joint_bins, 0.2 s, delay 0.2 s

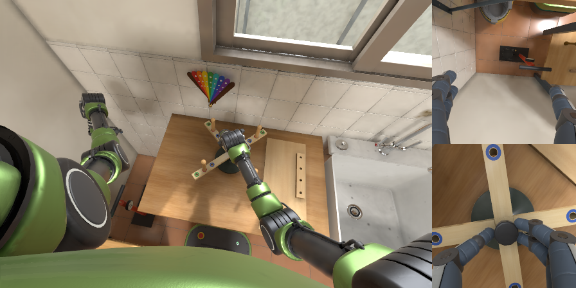R joints -32 11 77 -5 -50 167, 539 20 124, 10 -20 -97, -75 -66 6, 27, tips 0 -22 145, 12 23 146, -12 23 147. L joints 41 33 50 -27 -113 -45, 442 594 158, 0 0 -100, -100 0 0, 126, tips 0 75 145, 12 -74 147, -12 -74 147. Torso joints 836. Camera 97 14 1002, 46 9 -88, 19 -98 0

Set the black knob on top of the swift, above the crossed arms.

138 128 130 178 114 51 77 128 127 128 128 130 128 128 129 128 128 128 129 128 128 128 255 128 128 128 128 128 128 128 128 128 128
